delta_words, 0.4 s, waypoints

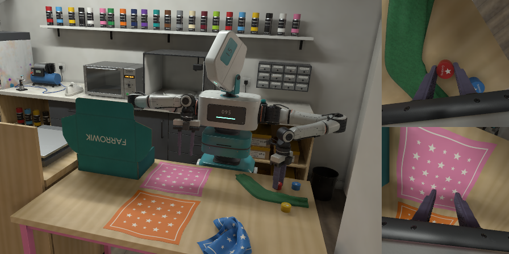R -5 605 1409, -2 99 -17, 100 0 -8, 45. L 452 724 1334, 0 100 -1, 71 1 70, 40. Base. Camera 747, 1 32 95, 100 -4 0

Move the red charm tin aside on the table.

R tipaway 0 L down 3 tipaway 0 open 18
